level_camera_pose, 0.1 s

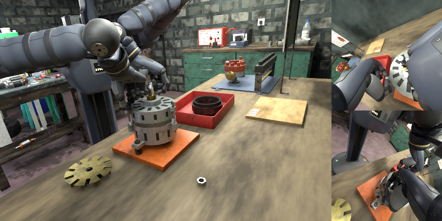R -123 204 543, 0 100 0, 20 0 98, 0, tips 17 36 106, 18 59 108, 6 44 74, -10 40 66, -21 39 60. L -51 203 649, 0 100 1, -100 0 -4, 0, tips 17 -35 107, 18 -57 109, 6 -43 74, -10 -41 66, -22 -39 59. Camera 345, -3 37 93, 100 9 0
R469551386500600500520500598000t500500500i500500500m500500500r500500500l500500500 L487551412500600501400500496000t500500500i500500500m500500500r500500500l500500500

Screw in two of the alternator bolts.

R469551385500600500563500578000t501508495i502491494m500500497r500500497l500500497 L488551412499600500409499542000t501492495i502509494m500500497r500500497l501500497
